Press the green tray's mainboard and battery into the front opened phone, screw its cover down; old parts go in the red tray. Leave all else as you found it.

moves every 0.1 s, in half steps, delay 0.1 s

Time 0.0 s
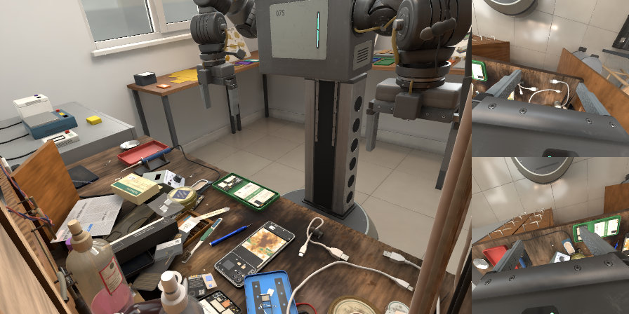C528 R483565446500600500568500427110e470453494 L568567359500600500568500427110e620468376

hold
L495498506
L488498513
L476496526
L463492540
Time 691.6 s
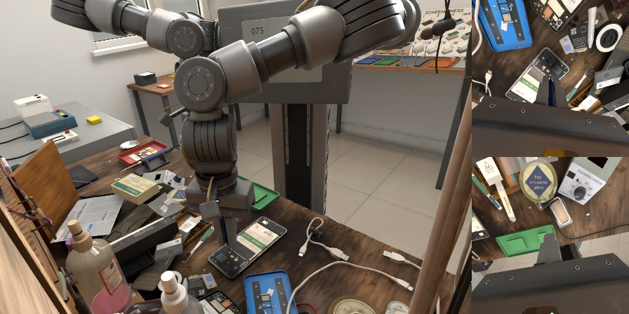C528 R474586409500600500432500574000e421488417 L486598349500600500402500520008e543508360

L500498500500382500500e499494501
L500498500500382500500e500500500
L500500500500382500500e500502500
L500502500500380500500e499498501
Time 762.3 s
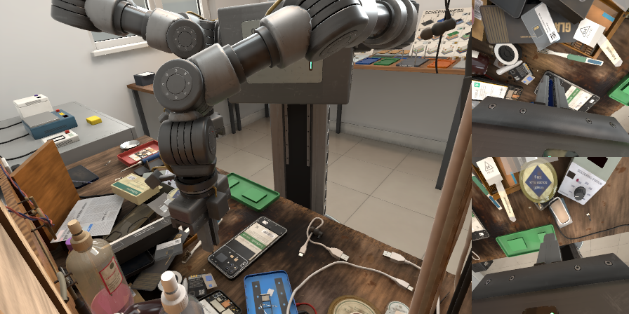C528 R474586409500600500432500574000e421488417 L478598348500600500543500590008e533507368

L500500500500382500500
L501500501500382500500e504508496
L501500501500382500500e501500499
L501498501500382500500e501498499
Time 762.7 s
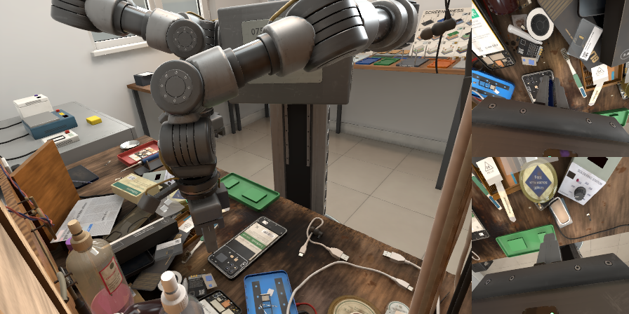C528 R474586409500600500432500574000e421488418 L478598348500600500461500592008e533511367

L500498500500382500500e501502499
L500502500500380500500e500504500
L500500500500382500500e500500500
L500498500500382500500e501498499
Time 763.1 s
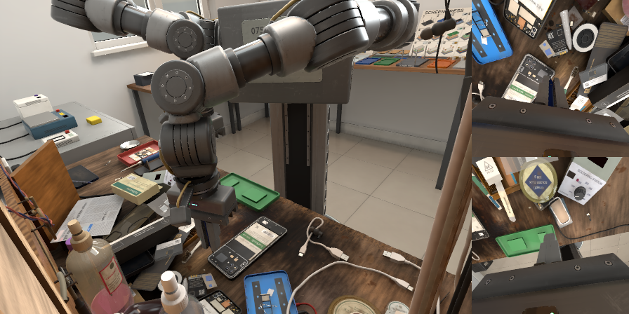C528 R474586409500600500432500574000e421488417 L478598348500600500405500532008e534511367

L500500500500382500500e501502499
L500500500500382500500e501502499
L500500500500382500500e500500500
L500500500500382500500e499498501
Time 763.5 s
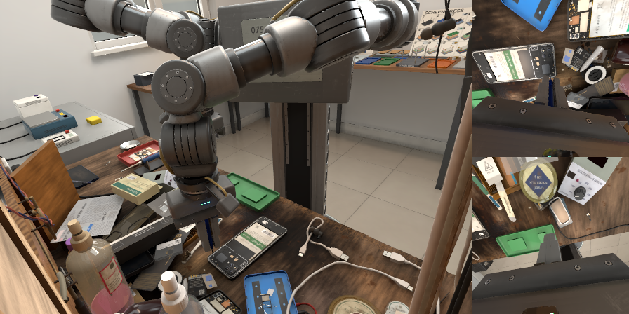C528 R474586409500600500432500574000e421488417 L478598348499600500413500450008e534512366

L500500500500382500500e500500500
L500498500500382500500e500498500
L501498501500380500500e500500500
L501500501500380500500e499498501
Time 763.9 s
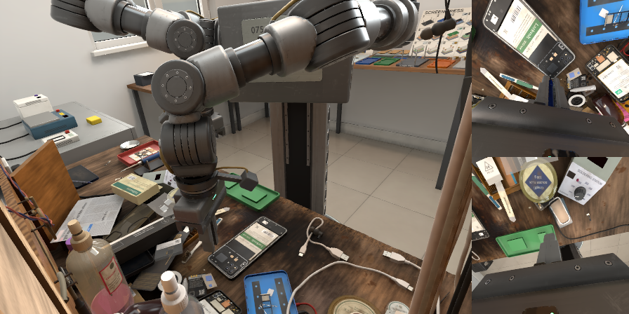C528 R474586409500600500432500574000e421488417 L478597348500600499490499401008e534511366

L500502500500382500500e496500504
L500500500500382500500e499500501
L500498500501390501500e501506499
L500500500501428501500
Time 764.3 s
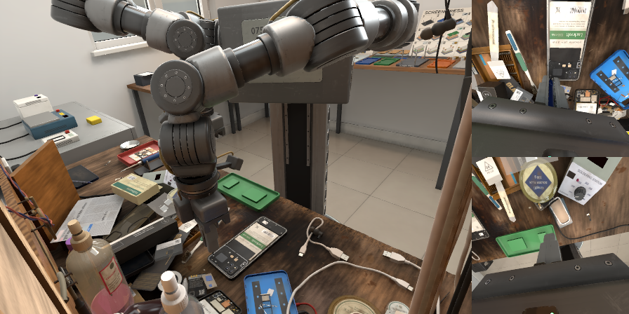C528 R474586409500600500432500574000e421488417 L478598348500600499559499419008e534511367

L501506499
hold
L500502500499500499500
hold
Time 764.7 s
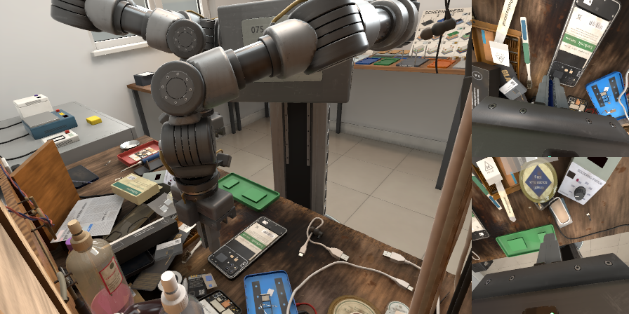C528 R474586409500600500432500574000e421488417 L478598348500600500575500434008e534513366

L500502500500500500500
hold
hold
L500502500500508500500
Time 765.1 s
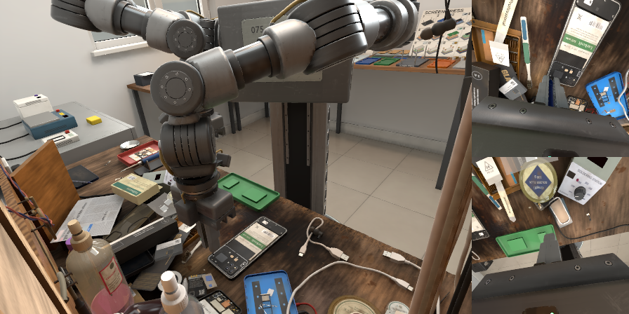C528 R474586409500600500432500574000e421488417 L478598348500600500575500434008e534513367

L500502500500516500500
L500502500500522500500
L500504500500530500500
L500504500500560500500
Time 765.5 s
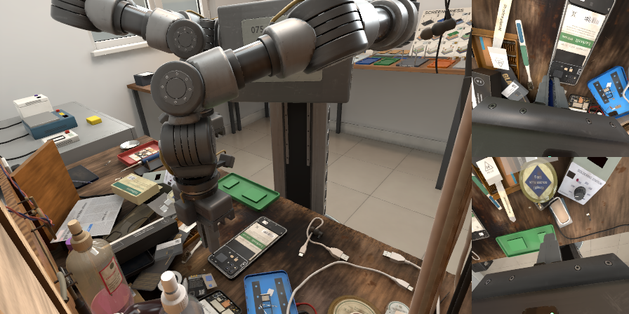C528 R474586409500600500432500574000e421488417 L478598348500600500567500426008e534512367

L500504500500590500500e497478506
L500504500500608500500
L500504500500612500500
L500504500500614500500
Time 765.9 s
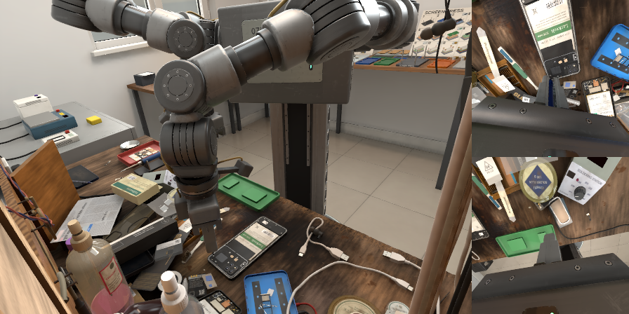C528 R474586409500600500432500574000e421488417 L478598348500600500511500401008e534508367

L500504500500612500500e496492504
L500504500500612500500e500502500
L500504500500614500500e500502500
L500504500500612500500e500502500
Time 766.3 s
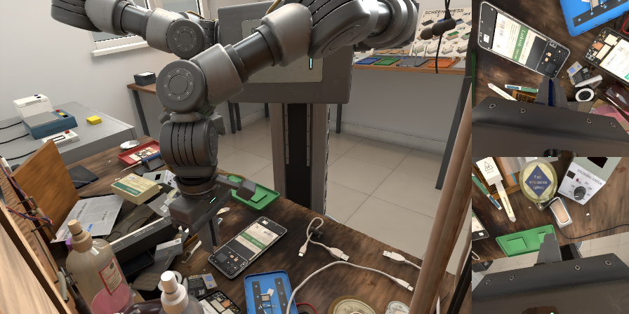C528 R474586409500600500432500574000e421488417 L478598348500600500437500422008e533506368

L500504500500612500500e500502500
L500504500500612500500e500502500
L500504500500606500500e499500501
L499504501500568500500
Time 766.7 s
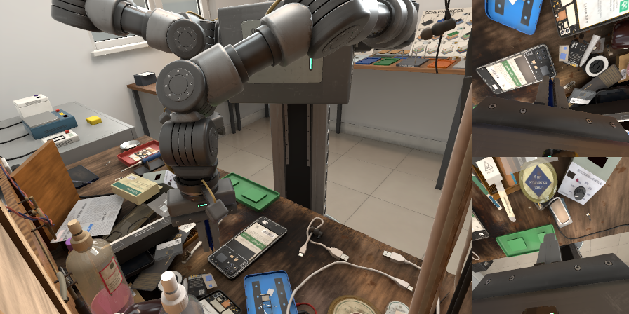C528 R474586409500600500432500574000e421488417 L478598348500600501400500498008e533506368

L499504501500530500500
hold
hold
L501504501500500500500
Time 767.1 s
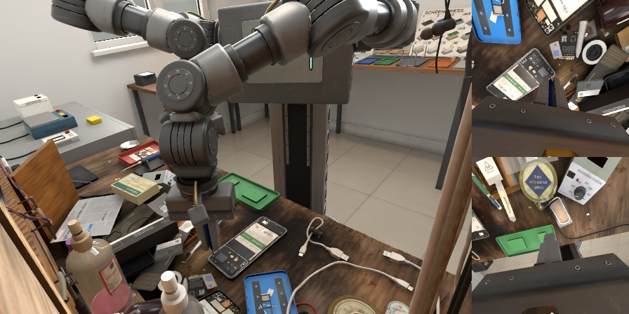C528 R474586409500600500432500574000e421488417 L478598348500600500401500511008e533505369

L501504501500508500500
L500504500500546500500e503506497
L500504500500590500500e497508500
L500504500500614500500e497508500
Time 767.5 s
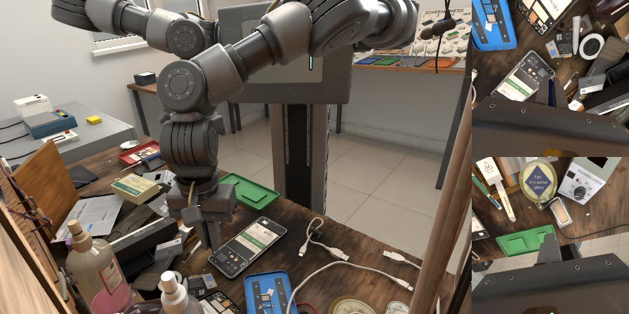C528 R474586409500600500432500574000e421488417 L478598348500600500405500531008e533505368

L499504501500620500500e500502500
L501504501500620500500e500500500
L501502501500620500500e500500500
L500504500501620499500e500502500
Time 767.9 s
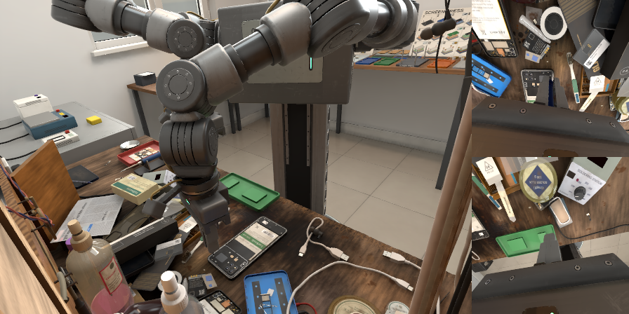C528 R474586409500600500432500574000e421488417 L478598348500600500459500591008e533505368

L500504500501620499500e499502501
L500504500500620500500e496508502
L500504500500622500500e501504499
L500504500500620500500e500500500
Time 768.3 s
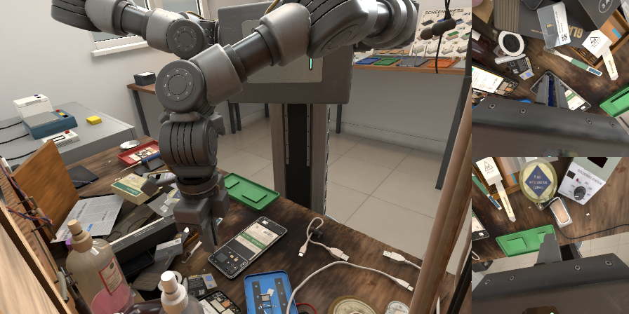C528 R474586409500600500432500574000e421488417 L478598348500600500551500586008e533506368

L500504500500612500500
L501504501501572499500
L501504501501530499500
L500504500500506500500
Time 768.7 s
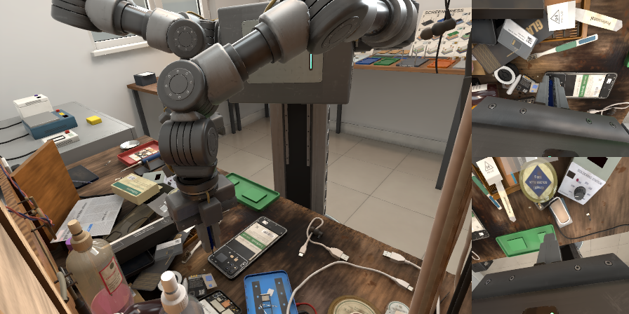C528 R474586409500600500432500574000e421488417 L478598348500600500587500549008e533504369

hold
hold
hold
L500500500
L499496501500492500500
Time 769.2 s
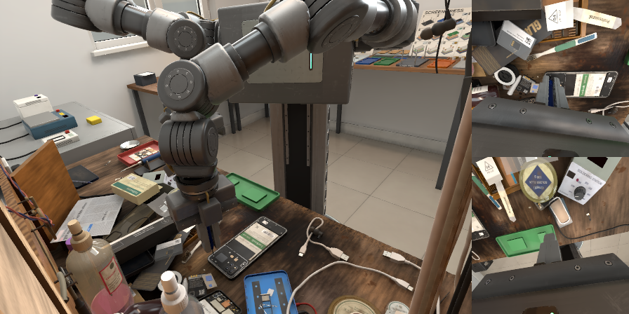C528 R474586409500600500432500574000e421488417 L478598348500600500588500548008e533504369

L499496501500454500500
L500496500500410500500
L501500499500386500500
L500500500500382500500
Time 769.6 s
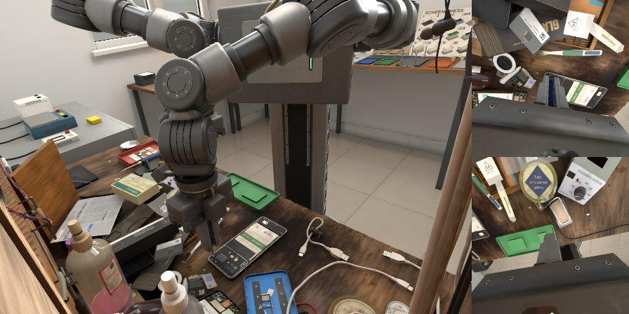C528 R474586409500600500432500574000e421488417 L478597348500600500561500580008e533505368

L500500500500382500500
L500500500500382500500
L501500501500382500500e503506497
L501500501500382500500e501498499
